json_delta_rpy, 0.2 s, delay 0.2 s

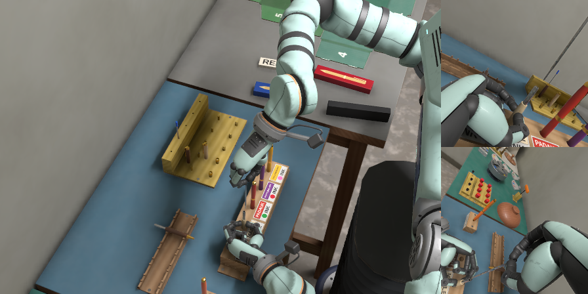R 435 136 1068, 8 2 -100, 61 79 7, 0, tips 14 31 90, 16 44 92, 6 37 54. L 434 130 913, 17 -96 -23, -98 -18 2, 0, tips 15 -30 90, 16 -48 91, 5 -37 54. Base. Camera 319 777 1999, 15 -60 -78, -97 -24 0

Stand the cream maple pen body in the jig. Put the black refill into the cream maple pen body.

{"right": {"position": {"x": 2.0, "y": 0.6, "z": -6.5}, "grip": 0.01}}
